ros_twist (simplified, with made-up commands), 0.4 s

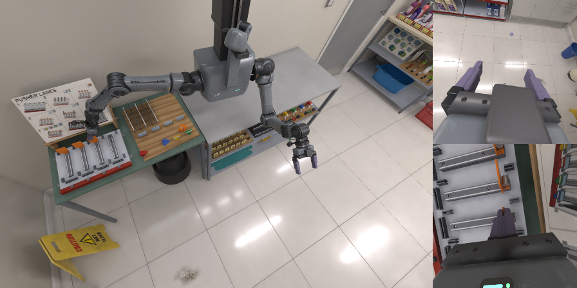R -42 -919 945, 7 -48 -87, -99 -14 0, 3. L 675 217 1146, 78 0 -62, 0 -100 0, 94. Base. Camera 866 -402 2075, -45 20 -87, 34 94 4

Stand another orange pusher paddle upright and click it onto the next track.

right_twist: {linear: {x: -0.002, y: -0.010, z: 0.045}, angular: {x: 0.00, y: 0.00, z: 0.00}}
right_gripper: {position: 0.000}
left_twist: {linear: {x: 0.000, y: 0.000, z: 0.000}, angular: {x: 0.00, y: 0.00, z: 0.00}}
left_gripper: {position: 0.094}
cmd_vel: {linear: {x: 0.000, y: 0.000}, angular: {z: 0.000}}
